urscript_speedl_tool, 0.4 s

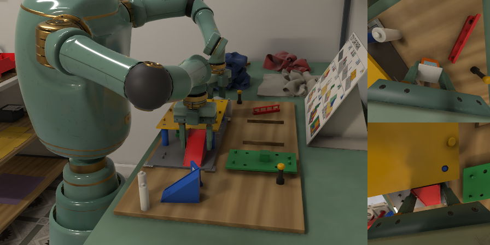R 15 486 1013, 0 100 0, 98 0 -21, 60. L 95 493 1351, 0 100 0, 77 0 64, 45. Base. Camera 1338, -2 38 92, 100 4 0

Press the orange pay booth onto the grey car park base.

speedl(in_tool([-0.068, -0.005, -0.162, 0.04, -0.01, 0.25]), a=5) # right
rq_move(115) # right
speedl(in_tool([-0.008, -0.020, -0.163, 0.00, -0.01, 0.11]), a=5) # left
rq_move(174) # left
set_base([0.000, 0.000, 0.000])
